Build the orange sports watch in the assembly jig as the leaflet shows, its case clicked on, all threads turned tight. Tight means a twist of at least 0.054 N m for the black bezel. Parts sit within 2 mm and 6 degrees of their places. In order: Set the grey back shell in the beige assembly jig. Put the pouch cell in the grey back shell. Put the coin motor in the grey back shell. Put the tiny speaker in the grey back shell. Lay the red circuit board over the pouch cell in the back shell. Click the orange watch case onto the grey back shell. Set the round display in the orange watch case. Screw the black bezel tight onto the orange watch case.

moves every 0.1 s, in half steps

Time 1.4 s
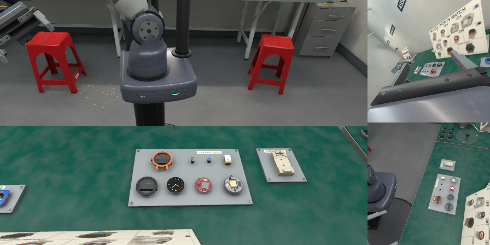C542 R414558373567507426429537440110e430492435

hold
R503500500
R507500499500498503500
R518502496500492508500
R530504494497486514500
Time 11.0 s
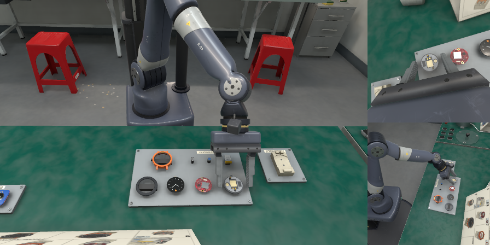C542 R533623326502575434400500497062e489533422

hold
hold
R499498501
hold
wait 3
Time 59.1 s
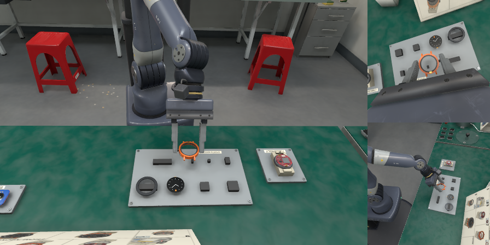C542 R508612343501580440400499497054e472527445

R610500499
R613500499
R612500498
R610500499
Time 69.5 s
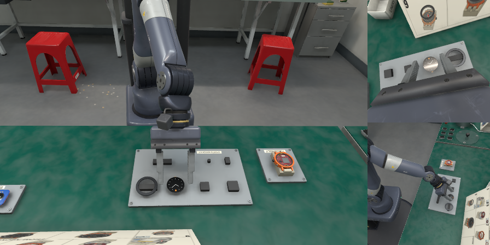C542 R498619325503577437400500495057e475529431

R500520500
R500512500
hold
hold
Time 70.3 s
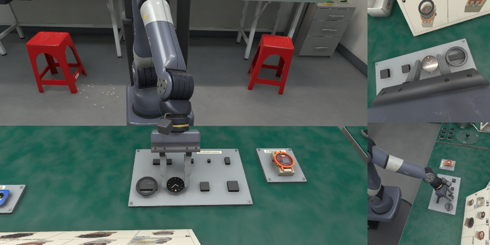C542 R498622325503577437400499495042e475529430

hold
hold
hold
hold
R500490500
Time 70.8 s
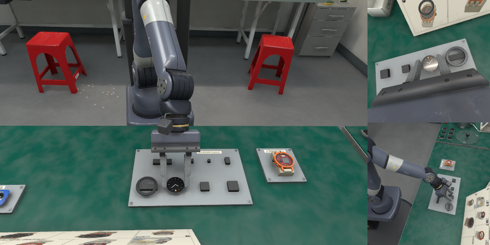C542 R498622325503577437400499495042e475529430

R500482500
R504470501
R513460504
R535460511
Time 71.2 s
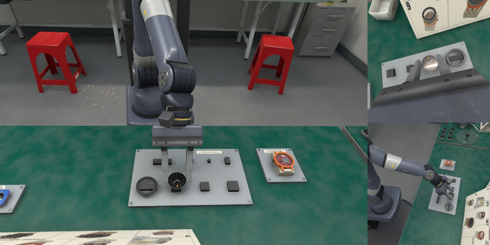C542 R499616326503577436400499495042e475528433

R556468515
R579478519
R593488524
R600496526
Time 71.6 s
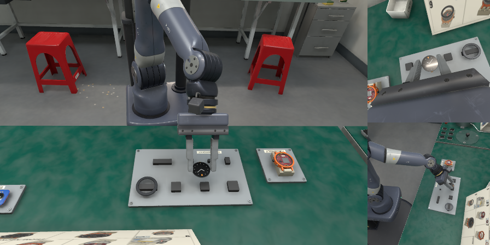C542 R515611330502577436400499495042e478528434

R603500526
R601500525499502499500
R600500526
R600500526
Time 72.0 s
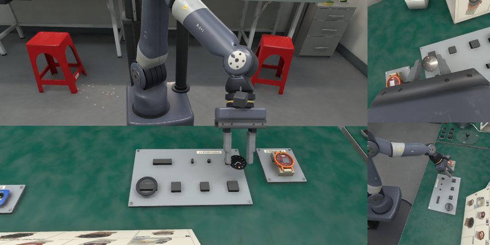C542 R538611335502577436400499497042e486530430

R596500525501500499500
R591500523
R582502521
R569504520500500500500
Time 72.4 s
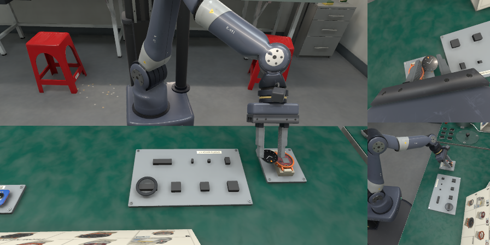C542 R558611340502577437400499497042e496534427

R559508515
R544514511
R528518509
R513514504
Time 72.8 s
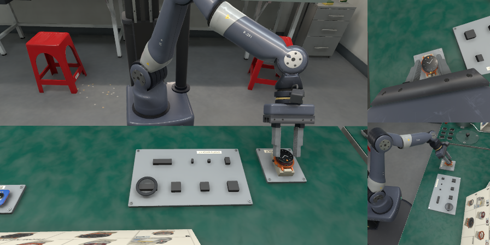C542 R568614343501577436400499497042e503537425

R504512501
hold
hold
hold
hold
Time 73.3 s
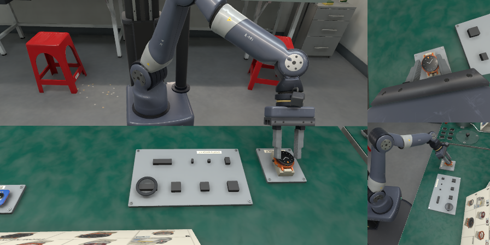C542 R569616343502577437400499497042e504537425

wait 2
R499502501499502499500
R499504501497504500500
R497506500
R497504500
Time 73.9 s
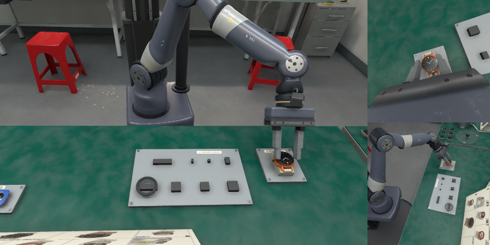C542 R569617343500576436400499498042e505537425

R497502500
R499502501
hold
hold
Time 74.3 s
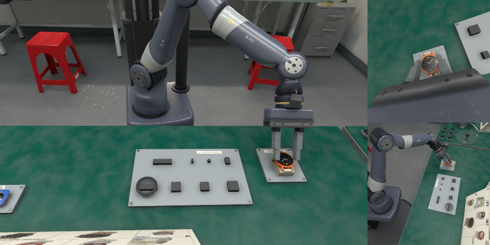C542 R569618343500576436400499499042e505538425

R497500500
hold
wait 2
R497500500500500500510
R497498500
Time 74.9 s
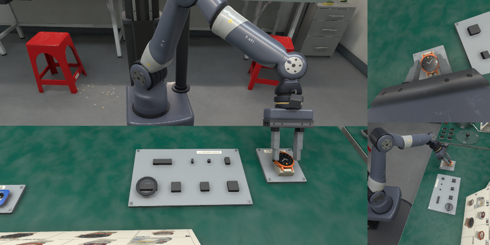C542 R569618343500576436400499499049e505538425

hold
hold
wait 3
R499490501
R496482501500500500514
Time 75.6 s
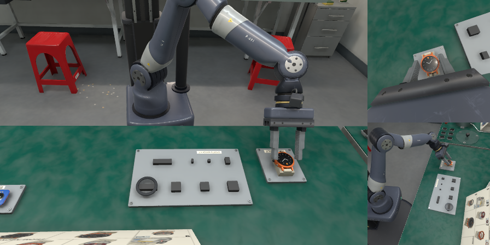C542 R569617343500576436400499498052e505537425

R483474497501500499500
R468470492504502499500
R442474489508504500500
R422482486514504500500
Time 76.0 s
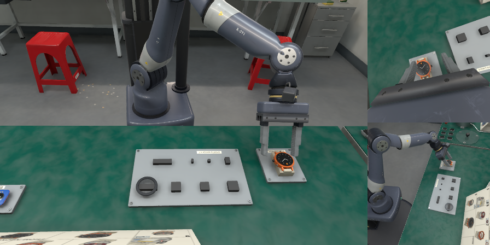C542 R560611341500579439400500500066e499535426

R406494483521506499500
R396500481525510501500
R393502481527510499500
R394502482527510499500
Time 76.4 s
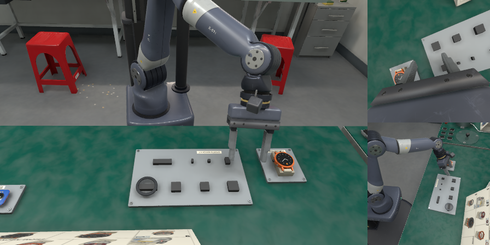C542 R538611337497589455400500506066e490532426

R394502482527510499500
R396500481528510498500
R394500482527510496500
R397502482526510498500
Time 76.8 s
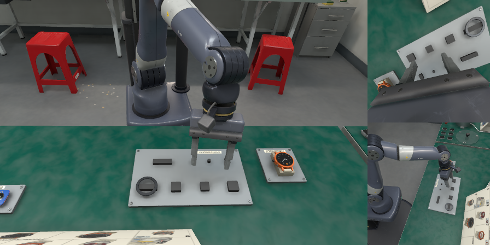C542 R515612333497597475401500514066e483532422

R397500482526510498500
R397500482527510496500
R404502484524508496500
R414502486521508496500
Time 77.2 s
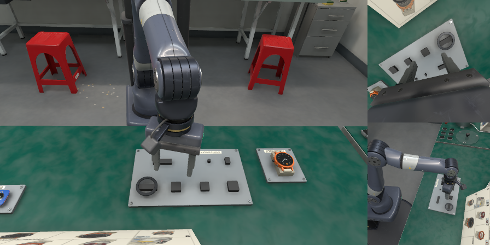C542 R494612329499600493402500520066e478534415

R427504487516506499500
R438508487510504499500
R452514491506502500500
R466518494
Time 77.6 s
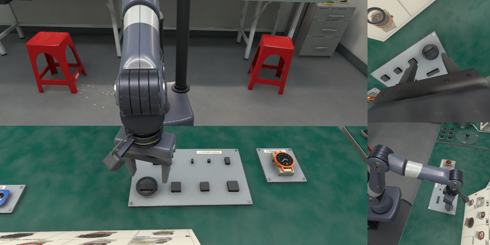C542 R482615326500600501403500523066e474536409

R483516497
R494512500500500500500
R499506501
hold
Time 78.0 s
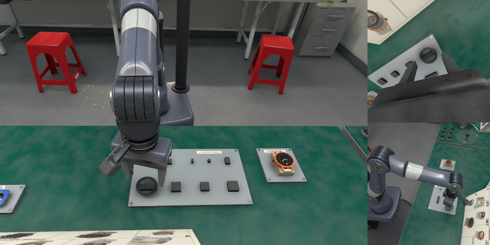C542 R481617326500600501403500523066e473537407

hold
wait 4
R500508500
R500516500
R499524501
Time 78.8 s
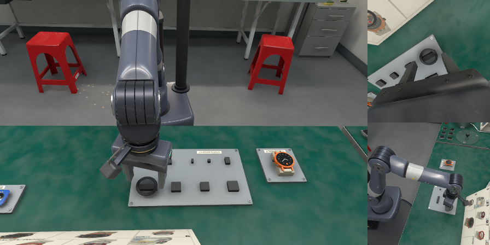C542 R481619326500600501403499523066e474537407

R497526500
R497520500
R500512500
hold
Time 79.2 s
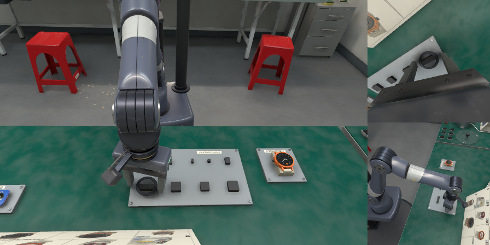C542 R481623326500600501403500523066e474538406

hold
R499498501500500500480
hold
hold
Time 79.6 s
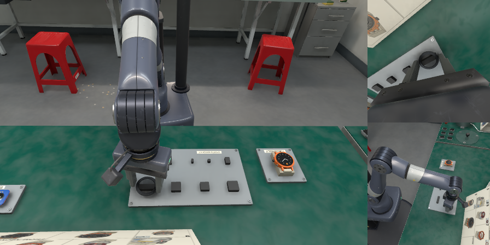C542 R480623326500600501403499523050e474538405

hold
hold
hold
hold
R500500503
hold
hold
R499502501
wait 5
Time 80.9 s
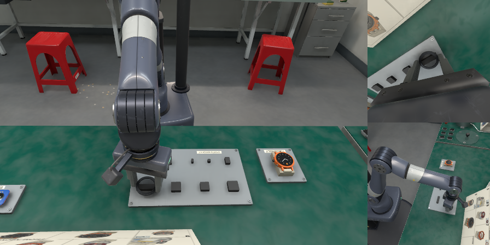C542 R481623326500600501403500523050e474538406

R499492501
R500482500
R504466501
R515454505
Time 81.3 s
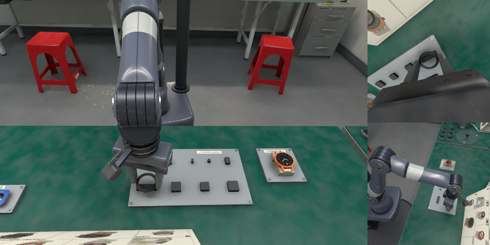C542 R481618326500600501403499523050e474537407

R538454511
R562464515
R584478519
R600488520
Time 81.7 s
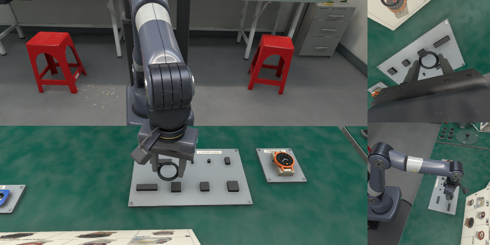C542 R496612329499600501403499523050e478536410

R606494523
R606498523
R607500525
R607500525
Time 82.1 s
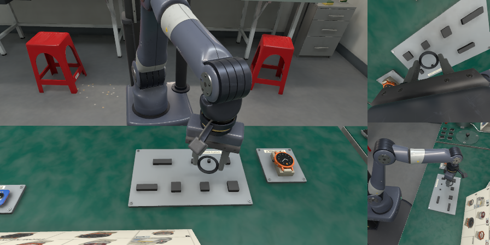C542 R520612334499600501403499523050e486537410

R608498523
R606498523
R607500525
R604500525
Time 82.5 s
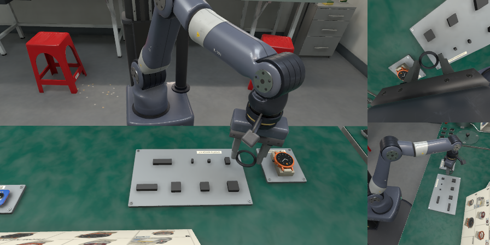C542 R543612339499600501403499523050e495540409

R599500522
R592500520
R579504519
R566508517
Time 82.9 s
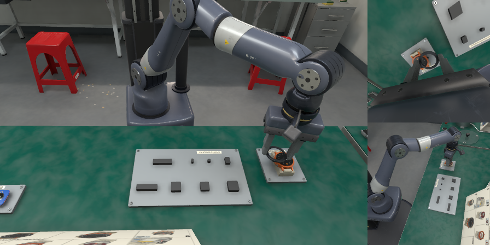C542 R563613344499600501403499523050e506546407

R546512511
R532516508
R515516505499500499500
R504512501
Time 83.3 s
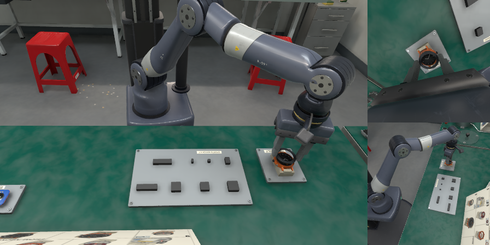C542 R569616345500600501403499523050e511549406

hold
hold
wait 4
R499502501
R500506500
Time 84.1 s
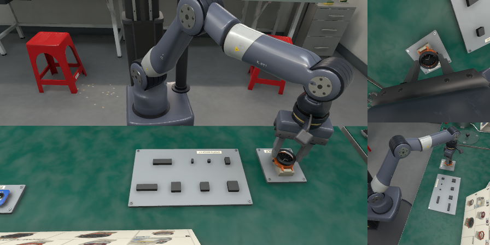C542 R569617345500600500403500523050e511549406

R500508500
R499506501
hold
R497500500
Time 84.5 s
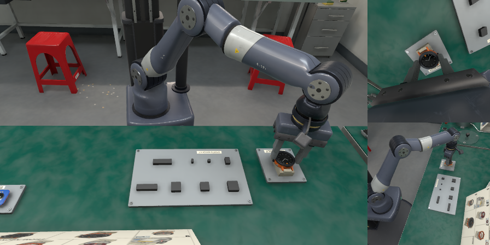C542 R569619345500600501403500523050e511549405

R499500501
R499502501
R499502501
hold
R499504501
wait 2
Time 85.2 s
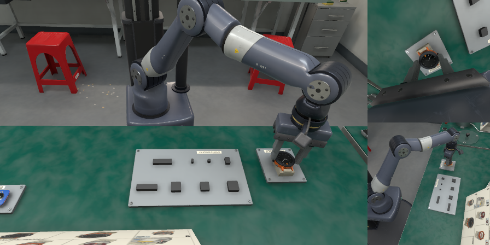C542 R569619345500600500403500523050e511549405

R499502501501514499500
R499500501501534499500
R499500501500566500500
R499500501500592500500
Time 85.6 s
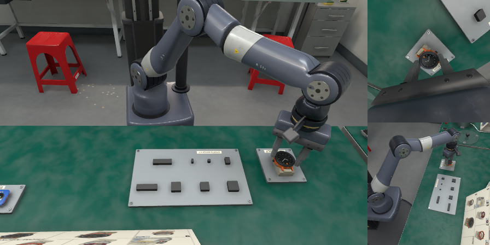C542 R569619345500600501417500555050e511549405

R500500500500602500500
R500500500500604500500
R500500500500606500500
R500500500499606499500
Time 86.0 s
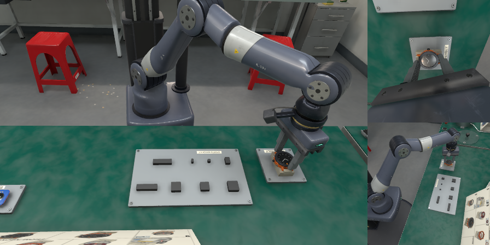C542 R569619345500600501480499598050e511549405

R500500500499602499500
R500500500500604500500
R500500500500606500500
R500500500499606501500
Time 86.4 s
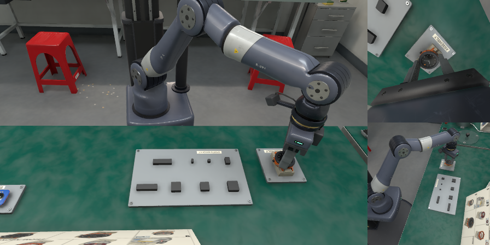C542 R569619345500600501555499583050e511549405

R499500499499606501500
R499500499499604499500
R499500499499604499500
R499500499500606500500
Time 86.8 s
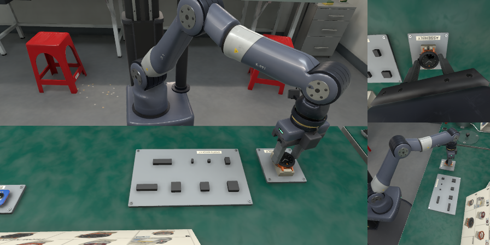C542 R569619345500600501598500520050e511549406

R499500499500604500500
R499500499499604501500
R497500497499604501500
R497500497500604500500
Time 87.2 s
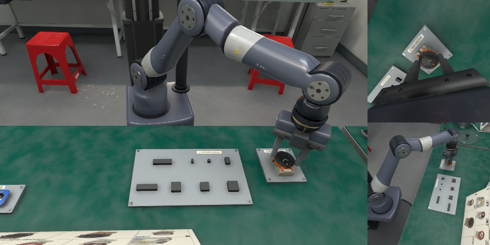C542 R569619345500600501584501445050e511549405

R499500499499606499500
R497500500499604501500
R497500500499604501500
R497500500500604500500
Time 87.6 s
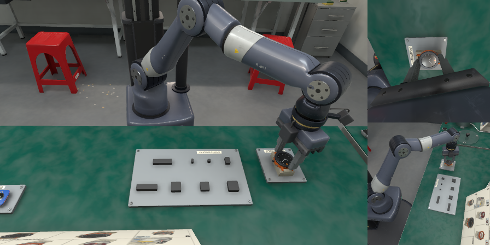C542 R569619345500600501520500402050e511549405

R497500500500606500500
R497500500500600500500
R497500500500584500500
R497500500500560500510
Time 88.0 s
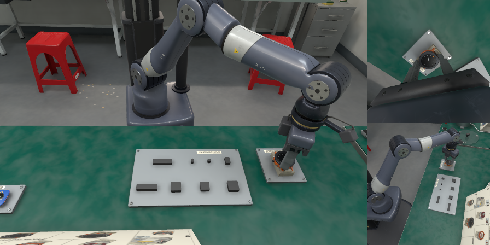C542 R569619345501600501455501411050e511549405

R497500500500532500509
hold
hold
R499498501500498500500
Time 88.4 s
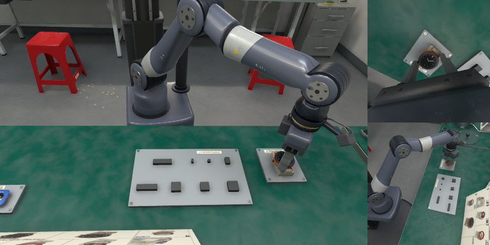C542 R569619345501600501447501415059e511549405

R499496501500484500500
R497496503500466500500
R497498503500436500500
R499498501500410500500
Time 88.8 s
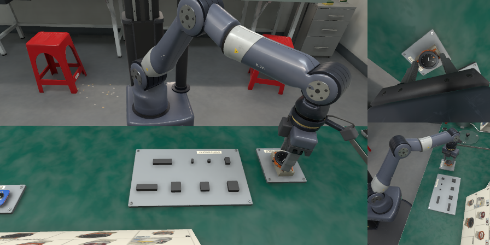C542 R569619345500600501480501402059e511549405

R499498501500398500500
R497498500500396500500
R497498500501398499500
R499498501501398499500
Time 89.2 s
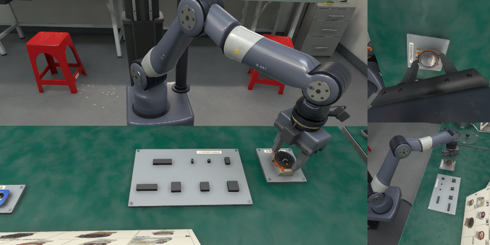C542 R569619345500600501554501416059e511549405

R499498501499396499500
R499498501499396499500
R499498501500394500500
R499498501500398500500
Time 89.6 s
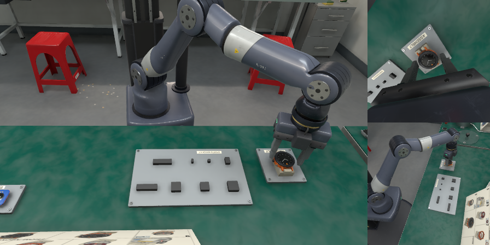C542 R569619345500600500598500478059e511549405

R497498500501396499500
R497498500501398499500
R499498501500398500500
R499498501500396500500
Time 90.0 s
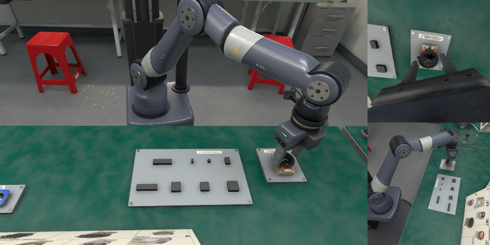C542 R569619345500600501585500553059e511549405

R497498500500396500500
R497498500500398500500
R497498503499396499500
R499498501500396497500
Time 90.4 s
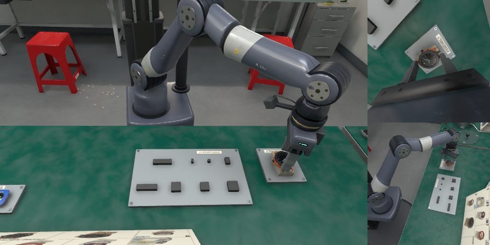C542 R569619345500600500524500597059e511549405

R499498501500396500500
R499500501500398500500
R499498501500398500500
R497498500500396500500
